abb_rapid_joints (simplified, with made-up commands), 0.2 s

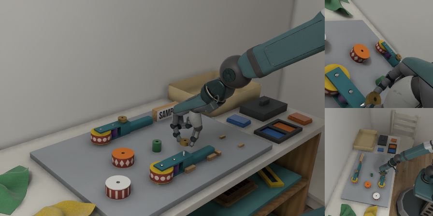R joints -24 -5 130 18 0, 446 192 924, 0 0 -100, 91 42 0, 11, tips 15 29 124, 16 65 125, 6 45 63. Torso joints 480. Camera -310 691 1400, 80 -45 -40, -47 -88 4
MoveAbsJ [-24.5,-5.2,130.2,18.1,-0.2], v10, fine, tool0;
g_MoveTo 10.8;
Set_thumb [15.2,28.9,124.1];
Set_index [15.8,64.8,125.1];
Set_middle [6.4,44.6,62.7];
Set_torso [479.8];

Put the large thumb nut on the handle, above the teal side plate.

MoveAbsJ [-24.5,-5.2,130.0,18.4,-0.2], v10, fine, tool0;
g_MoveTo 0.0;
Set_thumb [16.2,39.9,121.3];
Set_index [17.3,54.2,122.4];
Set_middle [6.4,44.6,62.6];
